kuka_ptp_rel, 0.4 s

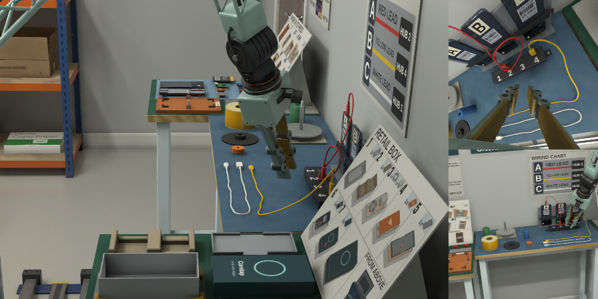R joints -34 46 111 88 2 -21, 726 493 81, 30 25 -92, -48 -80 -37, 26. Torso joints 156. Camera 446 -1164 738, 7 93 -35, 100 -7 2

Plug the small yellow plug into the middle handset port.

PTP_REL {A1 1.39, A2 0.47, A3 -0.32, A4 5.21, A5 9.28, A6 7.19}
